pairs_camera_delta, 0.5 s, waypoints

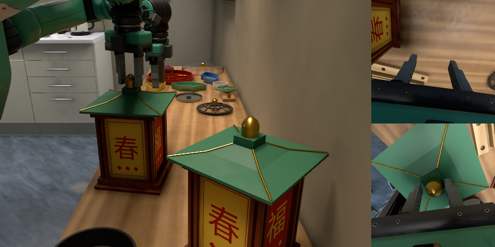R -139 -108 836, -1 94 35, 86 19 -47, 42. L -85 -132 1048, 1 93 36, 17 -35 92, 60. Base. Camera 472, 0 -93 -36

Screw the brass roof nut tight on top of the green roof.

R: position x=+1 y=+0 z=+0 rotation rx=+0.6 ry=-58.9 rz=-22.5 | L: position x=+0 y=+0 z=+0 | base forward=+0 left=+0 turn_left=+0.0
